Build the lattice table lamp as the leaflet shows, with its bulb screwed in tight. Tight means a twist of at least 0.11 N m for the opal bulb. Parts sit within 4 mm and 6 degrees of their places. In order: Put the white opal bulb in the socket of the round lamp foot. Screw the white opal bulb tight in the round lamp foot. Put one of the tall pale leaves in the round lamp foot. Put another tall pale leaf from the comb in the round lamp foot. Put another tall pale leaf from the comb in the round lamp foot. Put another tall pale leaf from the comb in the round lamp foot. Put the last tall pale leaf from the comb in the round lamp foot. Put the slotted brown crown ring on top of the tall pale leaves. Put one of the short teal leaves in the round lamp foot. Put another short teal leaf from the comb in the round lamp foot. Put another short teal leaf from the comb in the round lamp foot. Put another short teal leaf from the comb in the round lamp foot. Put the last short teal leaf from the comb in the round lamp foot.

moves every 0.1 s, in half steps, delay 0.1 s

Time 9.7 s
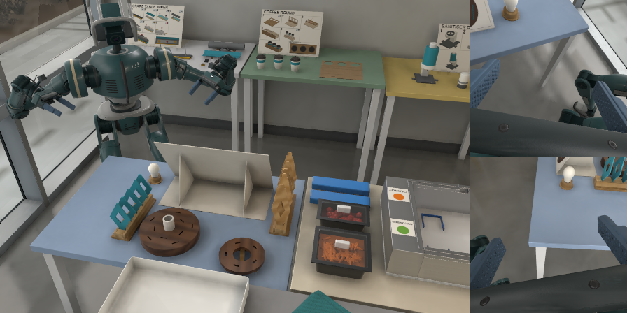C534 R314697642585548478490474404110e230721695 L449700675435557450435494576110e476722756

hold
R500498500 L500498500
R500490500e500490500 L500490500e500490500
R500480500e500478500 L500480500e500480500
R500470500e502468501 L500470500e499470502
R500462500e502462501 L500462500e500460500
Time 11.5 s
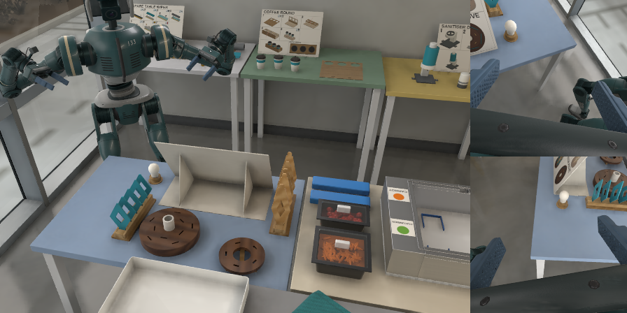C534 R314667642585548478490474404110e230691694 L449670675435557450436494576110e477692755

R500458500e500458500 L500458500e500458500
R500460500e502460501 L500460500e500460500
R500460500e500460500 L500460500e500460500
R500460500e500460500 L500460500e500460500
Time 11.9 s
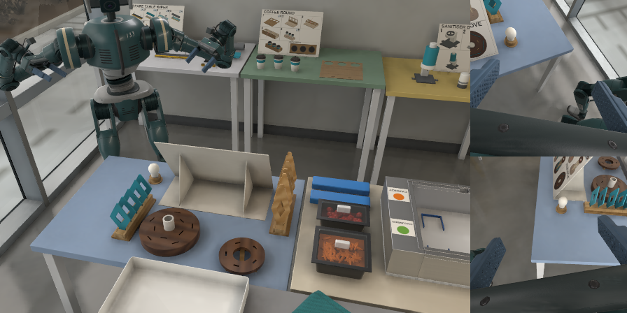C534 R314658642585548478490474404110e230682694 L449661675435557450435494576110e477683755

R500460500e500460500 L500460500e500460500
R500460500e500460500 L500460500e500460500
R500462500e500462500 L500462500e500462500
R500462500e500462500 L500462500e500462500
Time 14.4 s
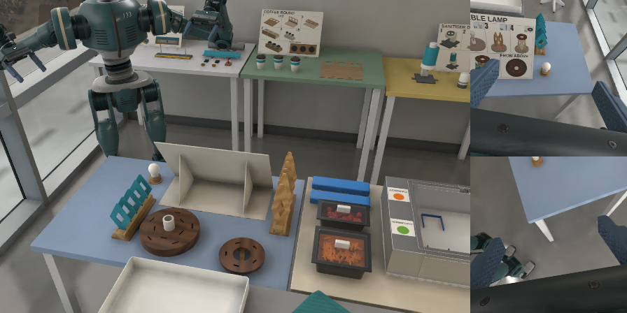C534 R293654635561575474462499407110e228659699 L454629670463550422410500543110e477660760

L501498498
L500500500500500500500
R500498500
hold
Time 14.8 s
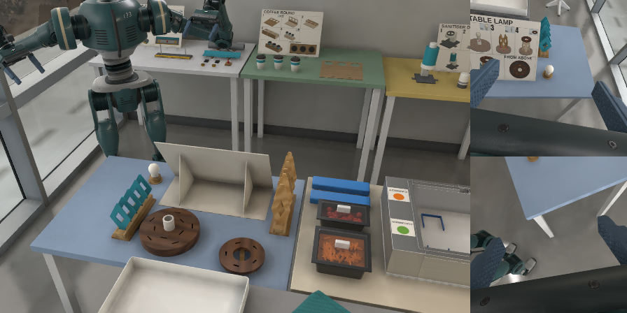C534 R291655634559576474460500408110e227658700 L454628669465550421408500540110e477660760

B501501500
B503504500
B506507499
B509510499
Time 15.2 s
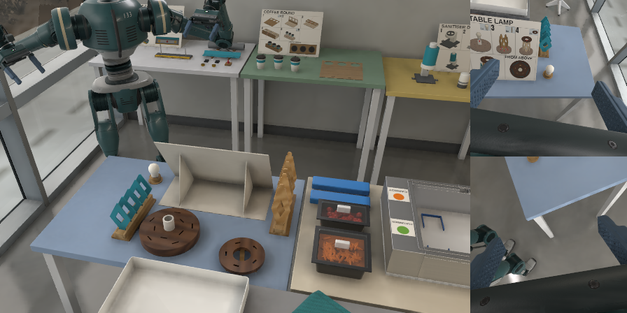C534 R292655634559576474460500408110e228658700 L455628669465550421409500540110e478659760

B512513499
B515516499
B517519498
B519522498
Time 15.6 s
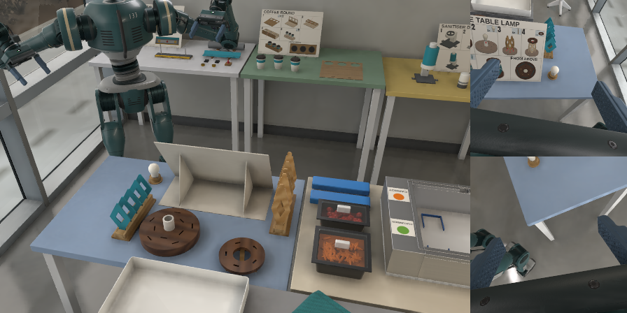C534 R298655632559576474460500408110e235658698 L461628666465550421409500541110e485659757

B521524498
B523526498
B526528498
B528530498
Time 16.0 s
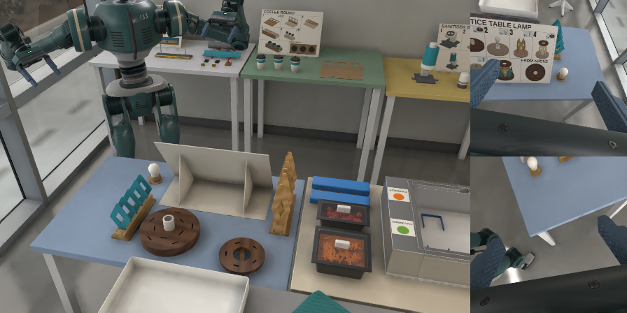C534 R312655627559576473459500409110e247658694 L475628660464550421409500541110e498659751

B529533497
B530534497
B532536497
B533537497
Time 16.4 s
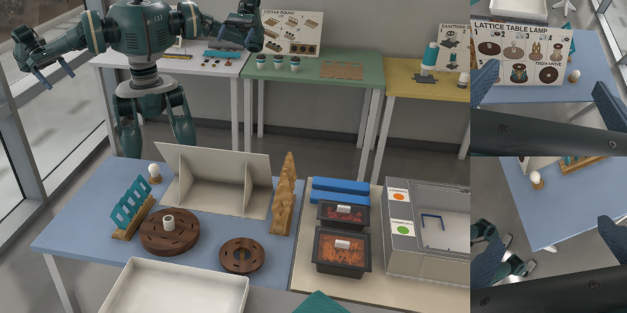C534 R327655621559576473458500409110e264658688 L490628653464550421409500542110e515659744

B535539497
B536539497
B536539497
B536540496
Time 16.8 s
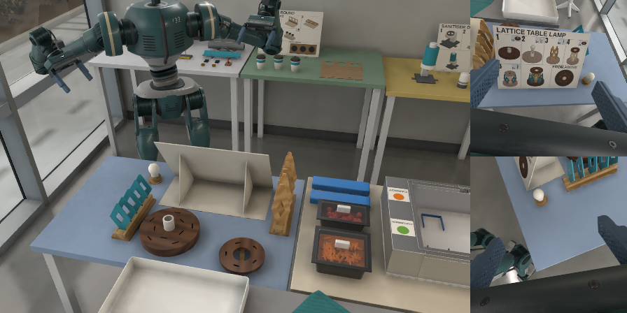C534 R349655612558576472457500409110e284658681 L512628643463550422410500543110e535659734

B536541496
B535540497
B535540497
B535539497
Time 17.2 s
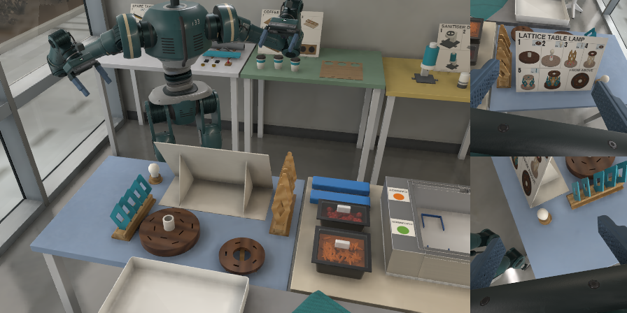C534 R369655604558576472457500410110e305658673 L533628633462550422410500544110e557659724

B534538497
B533537497
B532536497
B532535497
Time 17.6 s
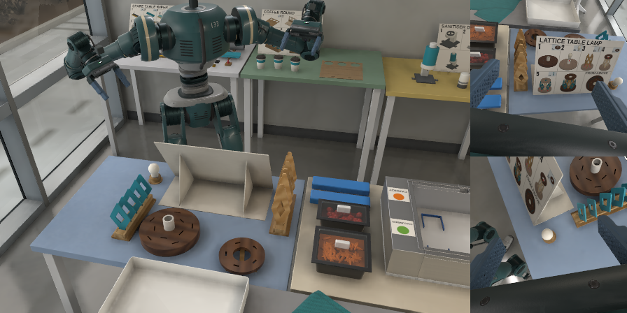C534 R386655597558576471456500410110e325658666 L550628625461550422410500545110e578659714

B530533497
B528531498
B526529498
B524527498
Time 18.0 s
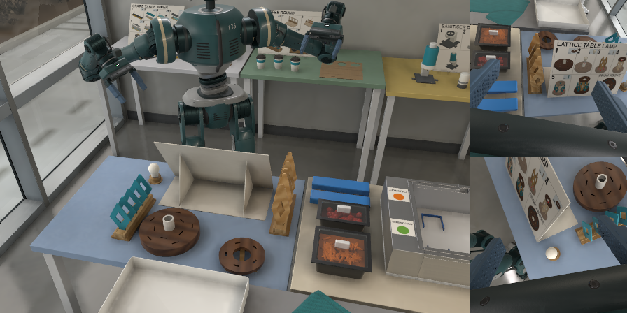C534 R405655589558576471455500411110e343658659 L569628615461550423411500545110e596659706

B522525498
B520523498
B518520498
B516517498
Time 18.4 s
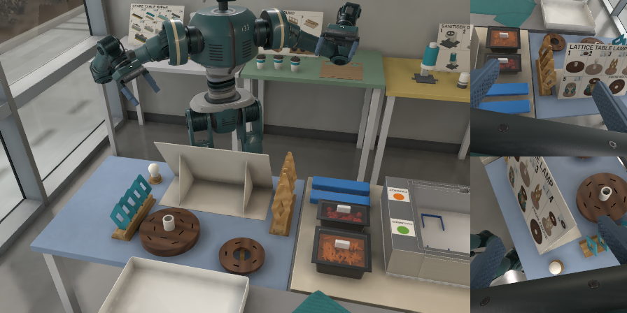C534 R416655585557576471455500411110e356658654 L580628610460550423411500546110e609659699

B513514499
B510511499
B507508499
B505505500
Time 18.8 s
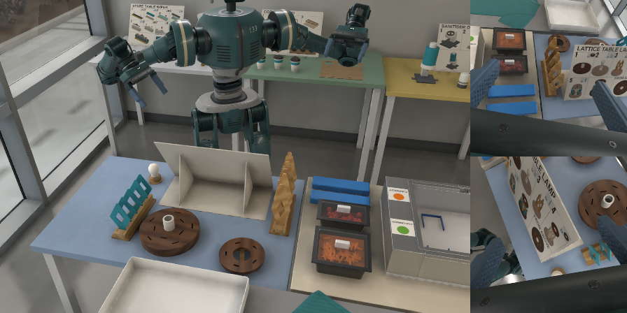C534 R424655581557576470454500411110e363658651 L588628605460550423411500546110e617659695

hold
hold
hold
hold
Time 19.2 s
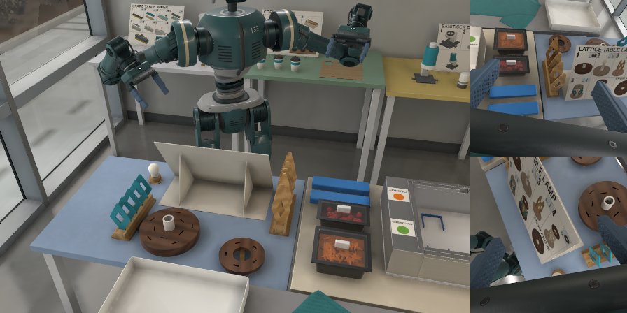C534 R424655580557576470454500411110e365658650 L589628605460550423411500546110e618659694

hold
hold
B502497498
B504492494
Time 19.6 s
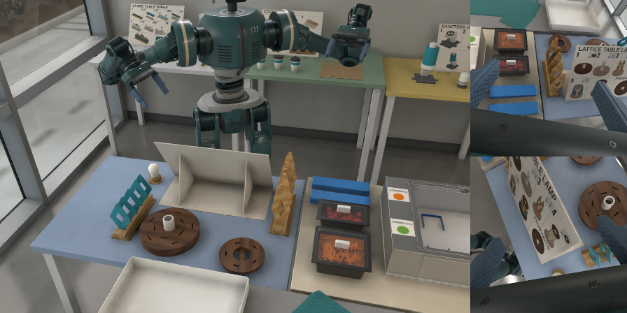C534 R424655580557576470454500411110e365658650 L589628605460550423411500546110e618659694

B506491493
B504494496
hold
hold
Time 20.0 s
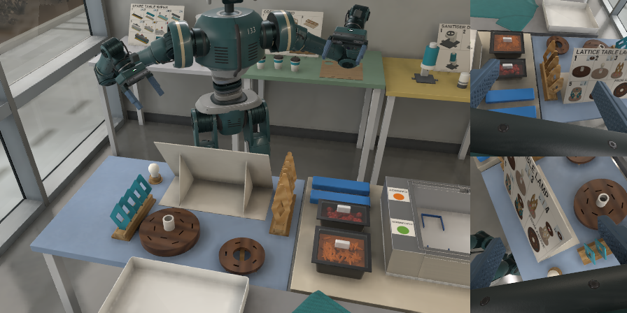C534 R420656578557576470453500412110e362658649 L585628600459550424412500547110e616659689

hold
hold
hold
hold
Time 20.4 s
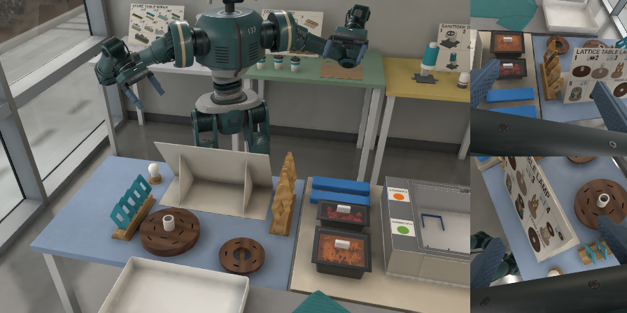C534 R421655579557576469453500412110e362658649 L586628601459550424412500547110e616659690

hold
R495518504502508504500
R489538505506518509500
R484554508508524513500
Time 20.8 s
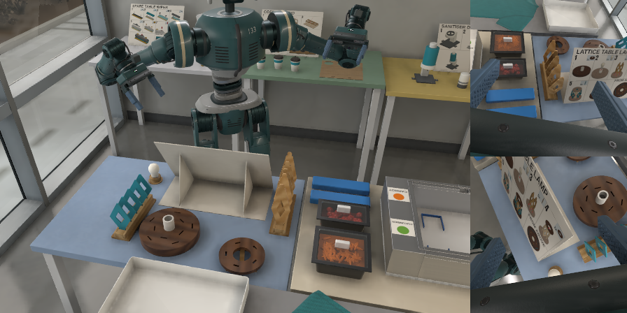C534 R420657579555577469451500413110e362659650 L586628601459550424412500547110e616659690

R481564509510530514500
R479572509511532515500
R477572508514532515493
R476570510514532515500
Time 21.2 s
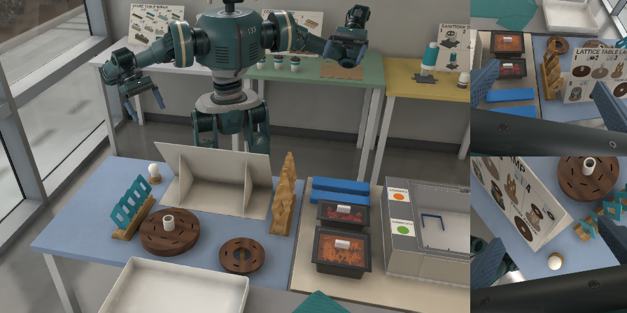C534 R417670581540584465434500425110e364662657 L586628601459550424412500547110e616659690

R478572511515534513486e500492527
R480570515516534512500e502498521
R481568516516532512487e506512512
R483568517515532510500e510518510
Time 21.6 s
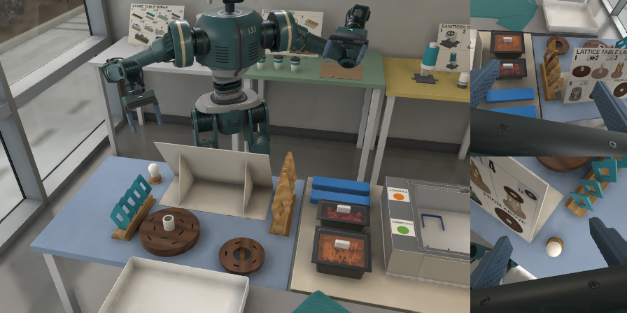C534 R411687584522592468416501446088e364661663 L586628601459550424412500547110e616659690

R486566520516532509489
R488564524517534507500
R488564524517534507494
R492564526518534505500
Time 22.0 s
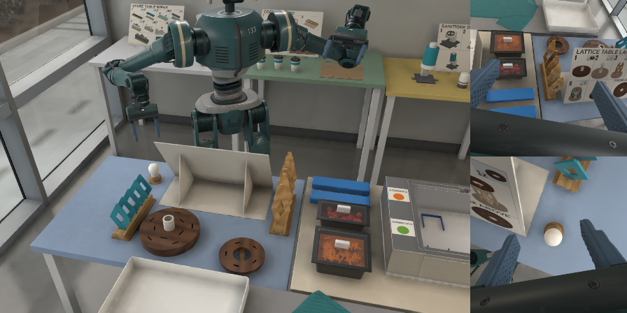C534 R409701588509597475405501468068e366664665 L586628601459550424412500547110e616659690

R493560527519532504500
R493558527518532503500
R496558527518532503500
R498560528519532501500
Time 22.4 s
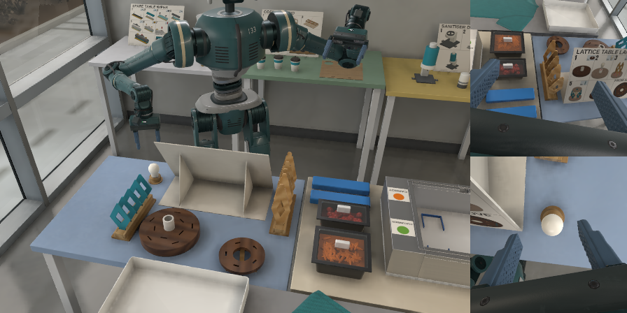C534 R407715594502599487400501492067e366665664 L586628601459550424412500547110e616659690

R496558527517530500500
R497552522513526499500
R500544514508518499500
R501526508506508499500
